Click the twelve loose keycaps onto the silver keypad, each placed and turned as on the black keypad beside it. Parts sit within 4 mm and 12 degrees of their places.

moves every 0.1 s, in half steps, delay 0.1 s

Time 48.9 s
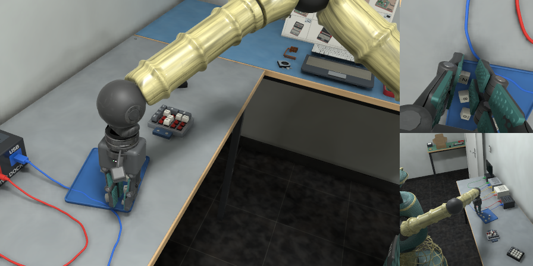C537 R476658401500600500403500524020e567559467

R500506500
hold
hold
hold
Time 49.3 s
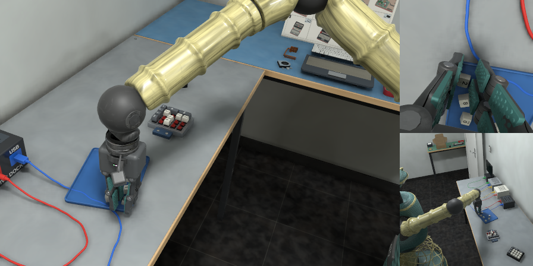C537 R476660401500600500403500524020e567559467

R501500497500500500490
hold
R500500500
hold
R500490500
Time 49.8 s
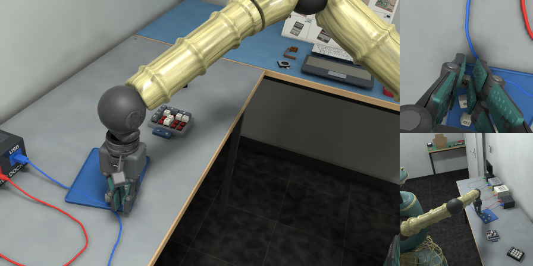C537 R476660401500600500403500524014e567559467

R500472500500500500496
R504464509500500500505e514488509
R508470527500502500500e523492521
R516478552e533492535
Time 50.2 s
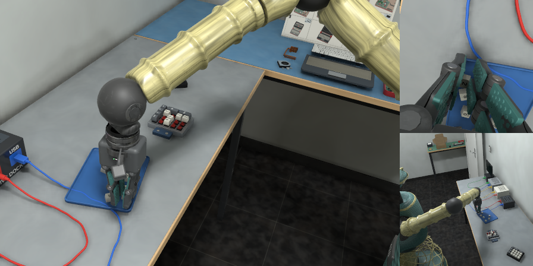C537 R477655401500600500403500524013e568557468

R523480577500504500500e546492549
R529480594500506500500e558492557
R533484603500506500500e563496559
R533486607e563500559
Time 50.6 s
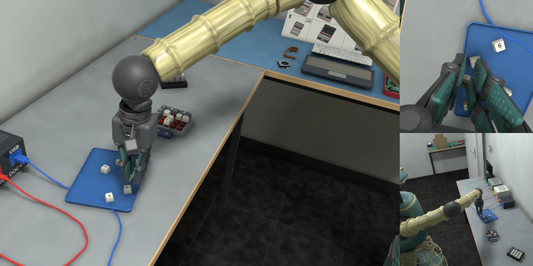C537 R481651417500600500404500527013e578556478

R533490609501506497500e565504559
R533494609501506497500e563506553
R533496609502506499500e564506550
R533498609502506499500e564510548
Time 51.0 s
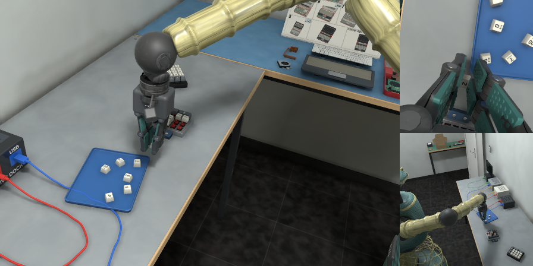C537 R489649441500600499405500531013e592556491

R534502607500506500500e562512545
R532506599500504500500e556514539
R528508590502504499500e547514533
R520510569502504499500e533514524
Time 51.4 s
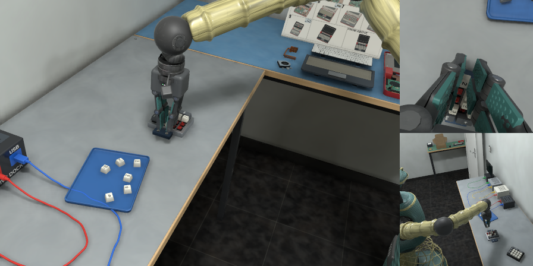C537 R497649466500600499406500535013e609560503

R513512546
R508510527
hold
hold
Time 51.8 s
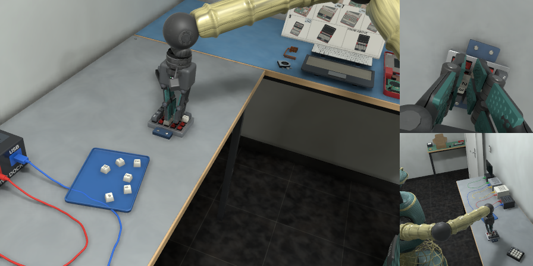C537 R500652476500600500407500536013e612562505

R499498498
hold
R500504500500502500500
R499514498
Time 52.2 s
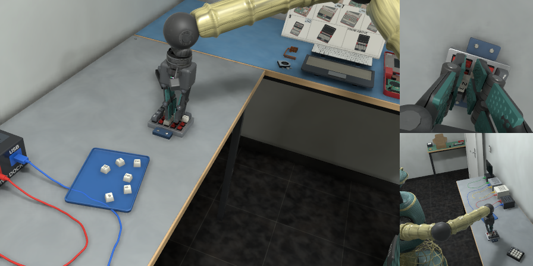C537 R500651476500600500407500536013e612561505

R499518498
R499516498
R500510500
hold
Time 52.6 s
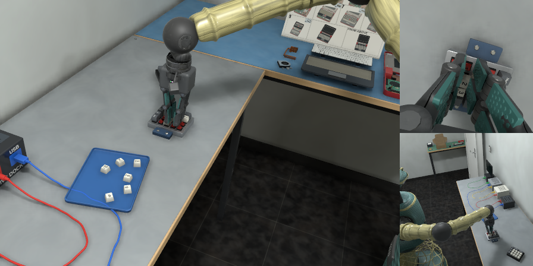C537 R500655476500600500407500537013e611563505

hold
hold
R499500498500500500510
R499500498500500500506
hold
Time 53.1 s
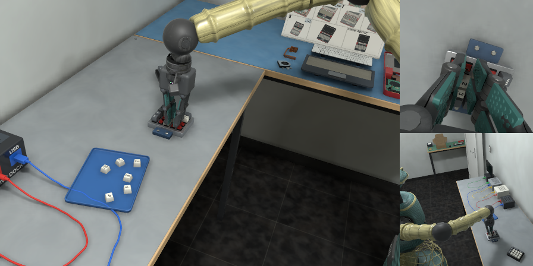C537 R500655476500600500407500537015e611563505

hold
R502498499
R502492499
R509488495
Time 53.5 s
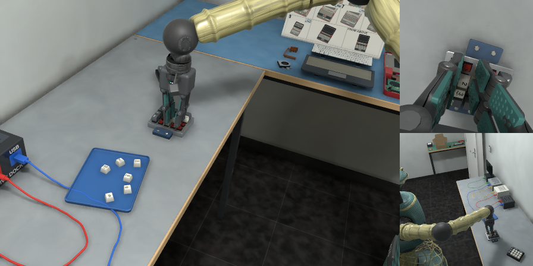C537 R500655476500600500407500537020e611562505

R518492491
R520502490e514502508
R510512494e505510507
R504524499
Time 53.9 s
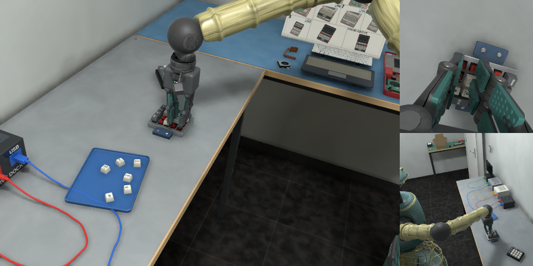C537 R503654474500600500407500537020e614562506

R503536497
R505538496
R505538496
hold
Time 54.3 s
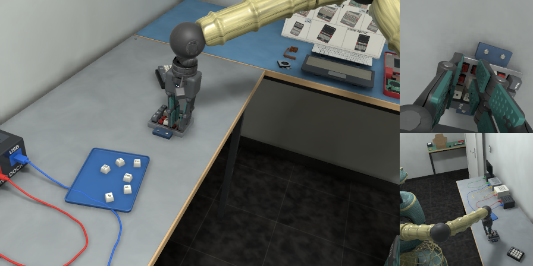C537 R503656474498600502407498537020e613562506

hold
hold
hold
R503500497
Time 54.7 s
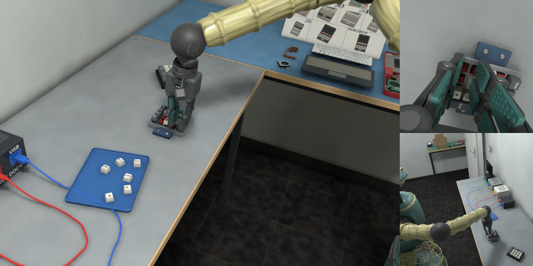C537 R503656474498600503407497537020e613562505

R499468496e504496500
R489460483495496498500e494496496
R483470461497490499500e480492488
R471486436499480498500e459492477
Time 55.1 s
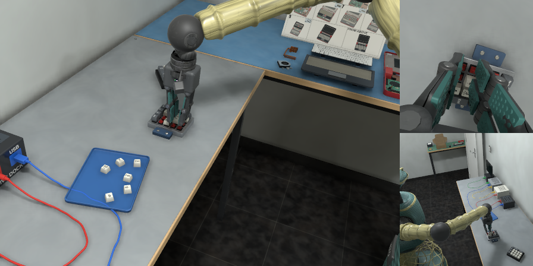C537 R502651471499600500406499535020e613561505

R460494417499474498500e443494468
R455498404500470500500e434496463
R452500398498468501500e429500459
R452502396498468501500e427502455
